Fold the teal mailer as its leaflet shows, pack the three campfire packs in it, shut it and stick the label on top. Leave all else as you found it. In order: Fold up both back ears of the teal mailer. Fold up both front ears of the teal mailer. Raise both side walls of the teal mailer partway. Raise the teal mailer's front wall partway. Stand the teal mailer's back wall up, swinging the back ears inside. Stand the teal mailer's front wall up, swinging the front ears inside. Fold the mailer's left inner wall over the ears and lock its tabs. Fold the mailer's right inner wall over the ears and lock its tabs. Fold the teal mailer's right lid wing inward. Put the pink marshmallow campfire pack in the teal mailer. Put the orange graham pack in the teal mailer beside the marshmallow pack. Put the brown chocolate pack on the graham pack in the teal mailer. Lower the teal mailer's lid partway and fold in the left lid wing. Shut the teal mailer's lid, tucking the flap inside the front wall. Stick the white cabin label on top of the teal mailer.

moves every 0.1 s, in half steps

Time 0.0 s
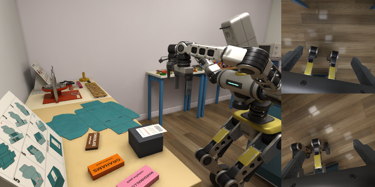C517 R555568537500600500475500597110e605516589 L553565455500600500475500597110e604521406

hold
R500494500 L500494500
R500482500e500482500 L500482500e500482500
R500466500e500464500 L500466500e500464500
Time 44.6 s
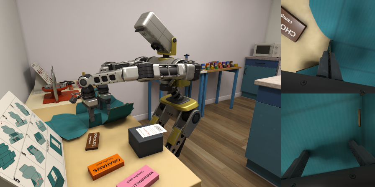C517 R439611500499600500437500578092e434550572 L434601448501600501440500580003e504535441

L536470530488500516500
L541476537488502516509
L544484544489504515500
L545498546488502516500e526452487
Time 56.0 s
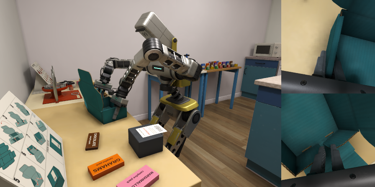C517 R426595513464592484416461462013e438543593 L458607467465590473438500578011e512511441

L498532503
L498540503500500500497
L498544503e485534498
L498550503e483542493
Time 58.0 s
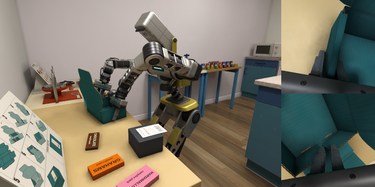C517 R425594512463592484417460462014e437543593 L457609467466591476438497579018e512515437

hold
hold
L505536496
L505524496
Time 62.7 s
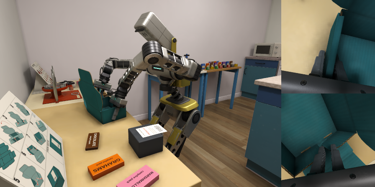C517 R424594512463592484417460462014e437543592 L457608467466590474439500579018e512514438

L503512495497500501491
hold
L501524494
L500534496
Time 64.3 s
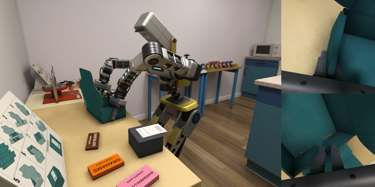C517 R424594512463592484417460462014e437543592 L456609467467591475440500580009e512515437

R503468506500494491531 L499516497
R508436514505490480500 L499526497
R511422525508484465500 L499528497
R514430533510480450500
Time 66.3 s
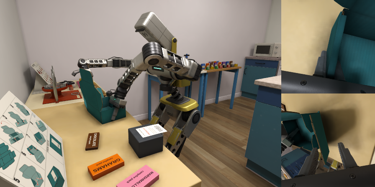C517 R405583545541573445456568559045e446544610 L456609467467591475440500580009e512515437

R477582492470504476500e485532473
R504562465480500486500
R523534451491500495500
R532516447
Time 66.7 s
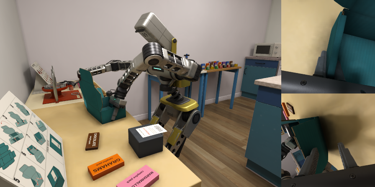C517 R406594539546561436463579549045e444549606 L456609467467591475440500580009e512516437

R535498446498500499500
R534490448
R534484448498500496500
R534482448497502498500
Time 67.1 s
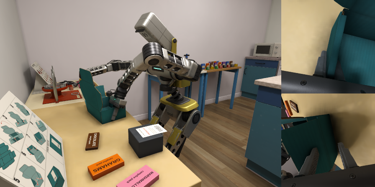C517 R415591527547560435465580548045e444549607 L456609467467591475440500580009e512516437

R534486448497504501500
R534494448502504505500
R534498448504506509500
R531504449509510517500
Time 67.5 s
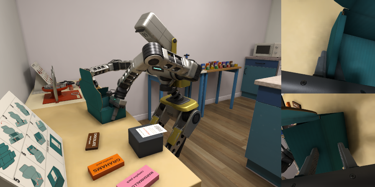C517 R423590516541563434462577551045e445549607 L456609467467591475440500580009e512516437

R525512459517512526500e501482503
R517518470526514535500e499474502
R509520480529514542500
R503522486531512543500
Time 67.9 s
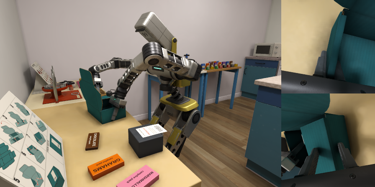C517 R426592510514582445450554567045e445545608 L456609467467591475440500580009e512515437

R500520491533508544500
R499520493533508544500
R498520495530506545500
R498520496528504544500
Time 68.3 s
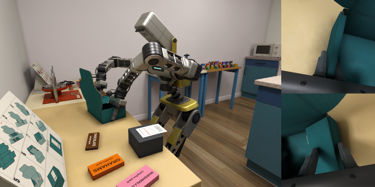C517 R426595510482592464441519579045e441541602 L456609467467591475440500580009e512515437

R492522502524502539500
R487522506517502530500
R489516507509502517500
hold
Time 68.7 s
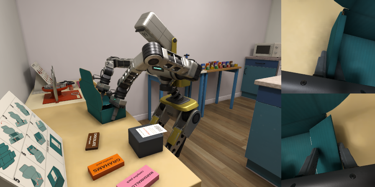C517 R425597510464589473441500581045e439541596 L456609467467591475440500580009e512515437

hold
R491518500503500499475 L499524497
R487530499503498499500 L499522497
R489540499
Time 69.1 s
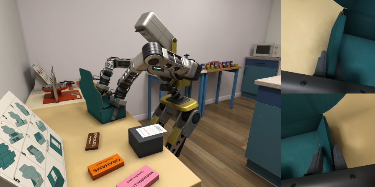C517 R423599511464589473440500580021e439542597 L456609467467591475439500579009e512515437

R494554499e498512492
R495560502
R496560502
R496554502
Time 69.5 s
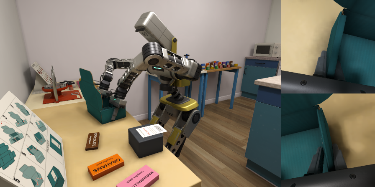C517 R423607510464589473440500580021e439544596 L456609467467591475439500579009e512515438

R498546503
hold
R495538504
R495524504
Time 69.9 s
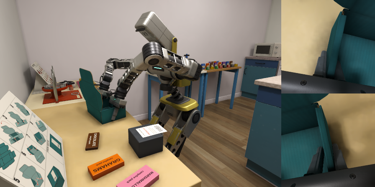C517 R423608511465590475440499580021e438545595 L456609467467591475439500579009e512515438

R494514503
R494510503
hold
hold
hold
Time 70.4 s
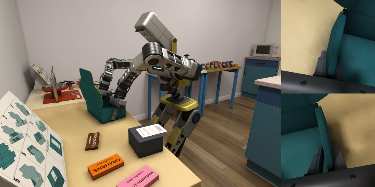C517 R423608511465590475440500580020e439545595 L456609467467591475439500579009e512515438

R494512503497500501490
hold
hold
R498514499499498502500
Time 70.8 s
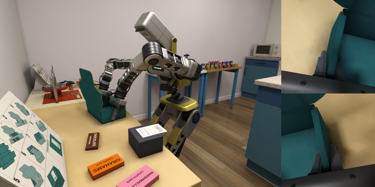C517 R422608512465590474441500581011e439545596 L456609467467591474439500579009e512515438

R498518499499498502497
R498530499
R499536497
R499540497
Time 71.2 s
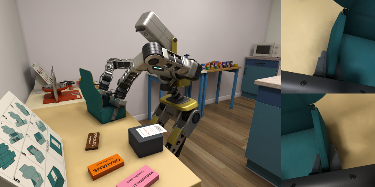C517 R422608512464590474440500580009e439545596 L456609467467591475439500579009e512515438

R499544497
R501550498
R501552498
R501554498
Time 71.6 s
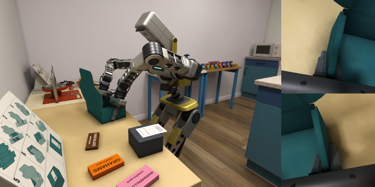C517 R422608512464589474440499580009e439545596 L456609467467591475439500579009e512515438

hold
hold
R501552498
hold
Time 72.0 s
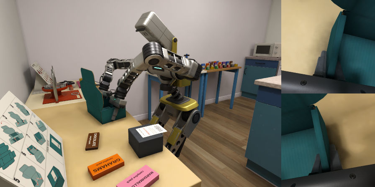C517 R422608512464589474440499580009e439545596 L456609467467591475439500579009e512515438

hold
R501552498
hold
R501546498499500497540
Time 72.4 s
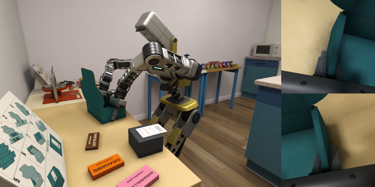C517 R422608512464589474440499580009e439545596 L456609467467591475439500579009e512516438

R501530498499500497540
R498512499500500500540
R497502498500500504521
R498486499e500488500
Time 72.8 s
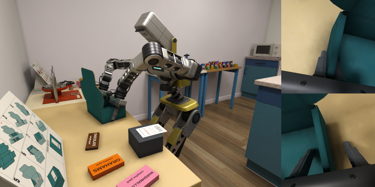C517 R423608512466591474439500580070e439545596 L456609467467591474439500579009e512515438

R507454504498502503500
R509418512496500502500
R501396523495494504500
R478394531491482504500
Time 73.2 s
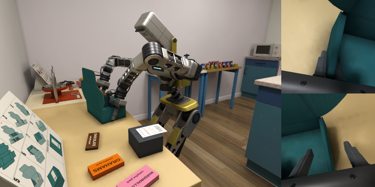C517 R424590515465589470437501578070e441540602 L456609467467591475439500579009e512515438

R438420536483466506500
R404446540475456511500
R391462542474454513500
R394464537476454514500
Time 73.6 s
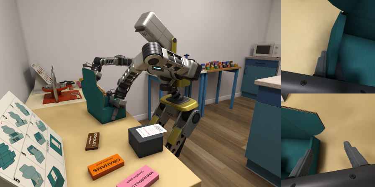C517 R405577524472579446416507554070e451540617 L456609467467591475439500579009e512515437

R392466503475452516500
R391470468475454516500e463498452
R412478448480464511500e451494433
R442486449486474508500e460500441
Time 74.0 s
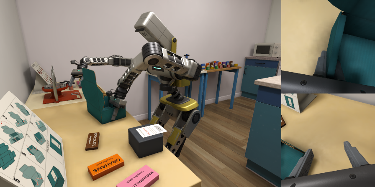C517 R385571518484567427404505526070e446540610 L456609467467591475439500579009e512515438

R471496465
R490502485499496502500
hold
hold
hold
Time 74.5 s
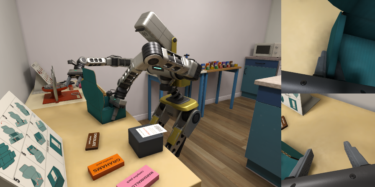C517 R383570515486565426403504523070e443540605 L456609467467591475439500579009e512515438

hold
R497506498
R495508497
hold
hold
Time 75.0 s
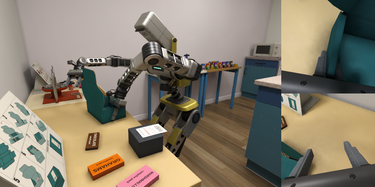C517 R383571515486565426403504523070e443540605 L456609467467591475439500579009e512515438

hold
R514502499499500502500
R532500500497500505500
R547498506495500504500
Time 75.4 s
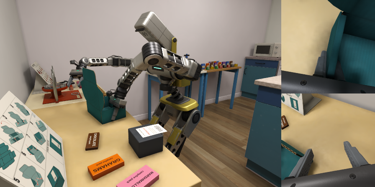C517 R388570515484564425403502523070e444541607 L456609467467591475439500579009e512515438

R558500512496498502500
R562500512
R569504500500496500500
R567508483501484498500
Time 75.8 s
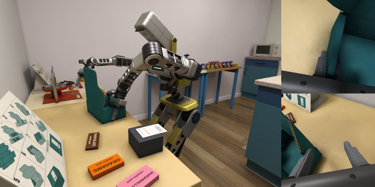C517 R401570517484563424402501520070e451541617 L456609467467591475439500579009e512515437

R558510471499468497500
R548508456499456497500
R539506444498450499500
R528504438498448499500e452502434
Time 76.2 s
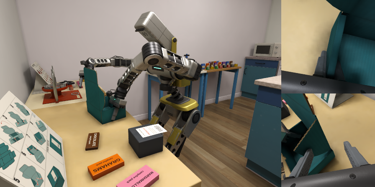C517 R411571508510562422401502488070e447542611 L456609467467591474439500579009e512515438

R522506441499448497500e452502422
R515504444500448500500e455504413
R513504448500450500500e460504408
R510502458498458499500
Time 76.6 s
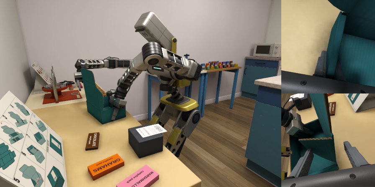C517 R415571497539562432412502452070e438543594 L456609467467591474439500579009e512515438

R507502472498470499500
R501502487500486500500
hold
hold
hold
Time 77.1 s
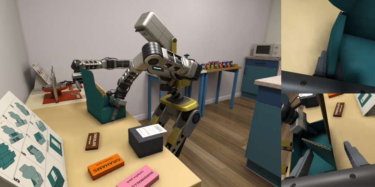C517 R416571495546562436418502443070e435543586 L456609467467591474439500579009e512515438

R497502498500494500460
R497502498500490500460
R497502498499492497460
R497504498501498498463
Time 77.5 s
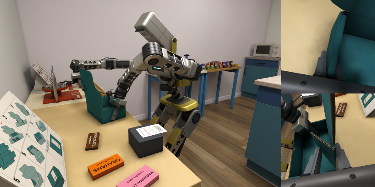C517 R415571495548562438420502440030e435543583 L456609467467591474439500579009e512515438

R497504498500500500500
hold
hold
hold
L499516497498500503540
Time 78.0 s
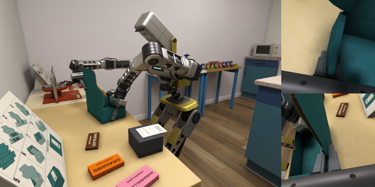C517 R415571495550561439421502438005e435543583 L456609467467591475439500580009e512515438

L501504498498500503540
L507472504496498502540
L514434508497498501535
L521398503
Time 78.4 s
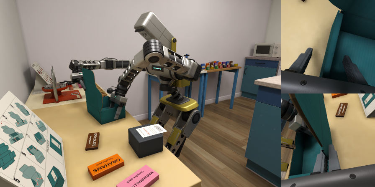C517 R415571494549561438421503439005e435543583 L458602468467591474439501579081e514511437

L531390486e563432478
L536424440501498498500e577454454
L539468398505496496500e583486430
L542494374506496494500e588508421
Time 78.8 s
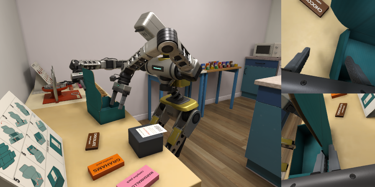C517 R415571495549561438420502439005e435543583 L465586456468591474438500578081e530502428

L541500371504496493500e591522425
L540500373504496493500e593544426
L538500372504496493500e592558430
L538500372503496495500e587556444
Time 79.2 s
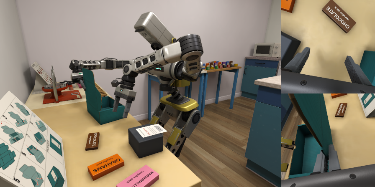C517 R415571495549561438421502439005e435543583 L473586429473593477436500577081e550510412

L540502373503496495500e579544462
L538502372503496495500e569540472
L538502372503496495500e558544478
L538500372505496496500
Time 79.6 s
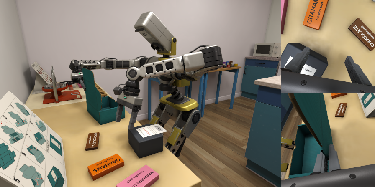C517 R415571495549561438421502439005e435543583 L481586405476595479434500575081e565520405

L540502373506496494500
L540502373504496493500
L539508375503496495500
L536528380503496495500
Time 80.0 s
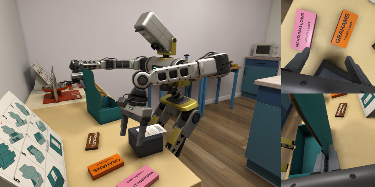C517 R415571495549561438421502439005e435543583 L490586374481597483431500573081e570525403

L533548390
L526552414502498497500
L517542441
L506524469e482508499
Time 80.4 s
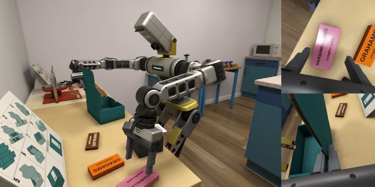C517 R415571495549561438421502439005e435543583 L497596356484597485430500571081e565531402

L501510489498500499500
L498500499
hold
hold
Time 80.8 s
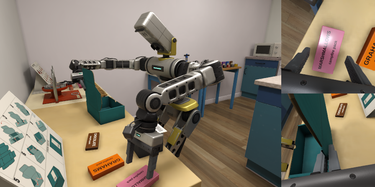C517 R415571495549561438421502439005e435543583 L497597354484597484430500571081e564531403

hold
hold
L499500502
hold
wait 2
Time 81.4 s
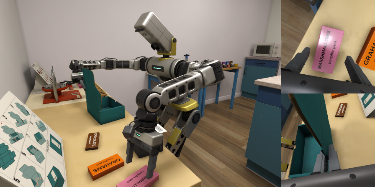C517 R415571495549561438421502439005e435543583 L497597354484597484430501572081e565531403

L501518498500502500497
L503536499
L503550499500502500497
L500552500
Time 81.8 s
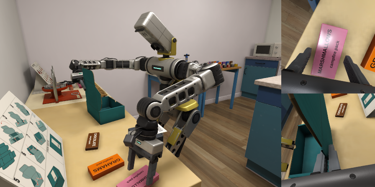C517 R415571495549561438421502439005e435543583 L497605354484597484431501572075e564534402

L498546499500502500497
L498532499
L500516500500500500497
L500506500
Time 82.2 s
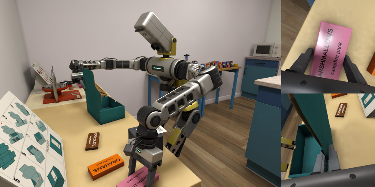C517 R415571495549561438421502439005e435543583 L497611354484597484431500573069e563537402

L500502500500500500497
hold
L500502500500500500497
hold
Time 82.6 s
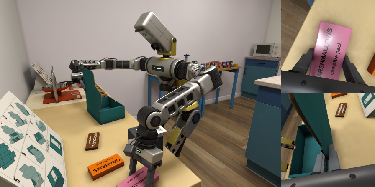C517 R415571495549561438421502439005e435543583 L497611354484597484431500573063e563537402

L500502500500500500497
hold
hold
L500474500
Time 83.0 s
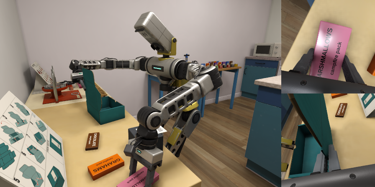C517 R415571495549561438421502439005e435543583 L497611354484597484432500573061e563537402

L500442500
L497402501
L498384508e513452505
L489404544e521452507
